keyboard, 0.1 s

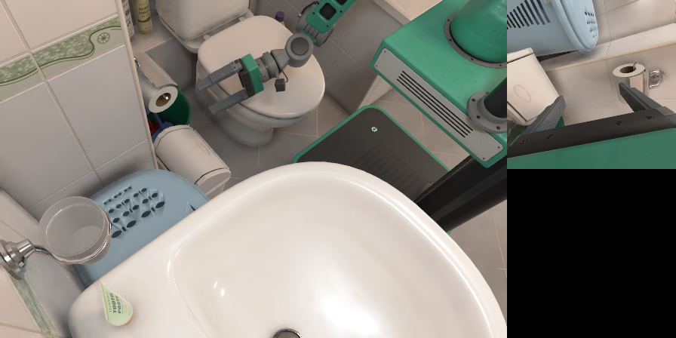R -21 804 619, -85 31 -42, -28 -95 -14, 110. Camera 1364, 10 88 46, 99 -12 0

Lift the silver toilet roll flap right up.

> a13 f1 w1
